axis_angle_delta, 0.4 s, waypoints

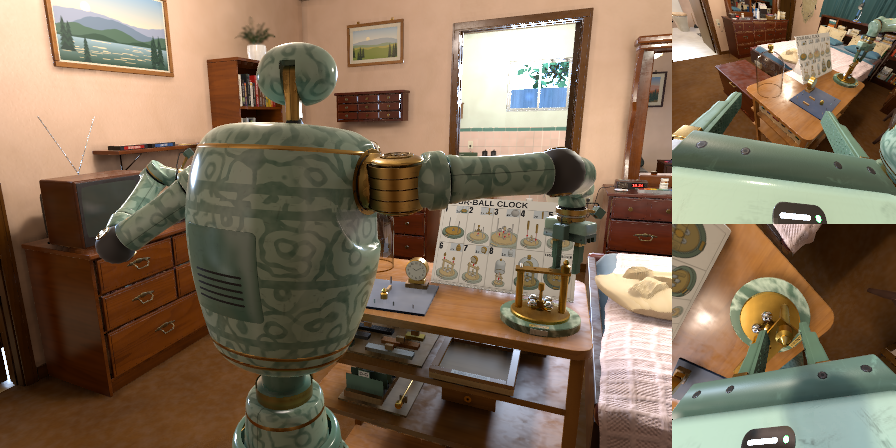R 568 -459 158, 0 0 -100, -42 -91 0, 42. L 277 454 331, 77 -59 -26, -63 -77 -11, 110. Base. Camera -656 -623 537, 79 57 -23, 58 -82 -2

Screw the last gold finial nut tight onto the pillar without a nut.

right position: 0.0 0.0 0.8; gripper: 4.2
left position: 0.0 0.0 0.0
base: 0.0 0.0 0.0
